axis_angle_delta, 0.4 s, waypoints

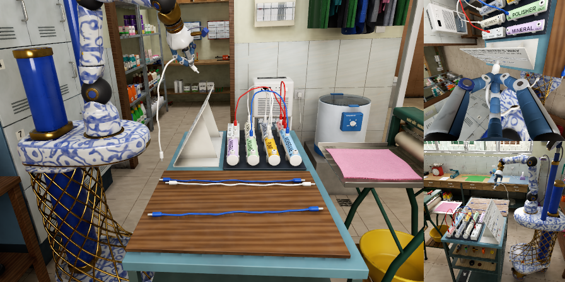R 436 -4 1227, 15 60 -79, -52 -63 -58, 0, tips 0 -8 148, 5 3 146, -8 7 148. Base. Camera 626 -1071 1345, -10 92 -37, 99 10 -4

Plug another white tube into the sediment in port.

position: -1.4 13.3 -0.6; rotation: 0.43 0.42 -0.80 5.8; gripper: 0.0; thumb: 0.0 0.8 -0.4; index: -0.7 -0.4 -0.4; middle: 0.9 -0.8 -0.6
base: 0.0 0.0 0.0
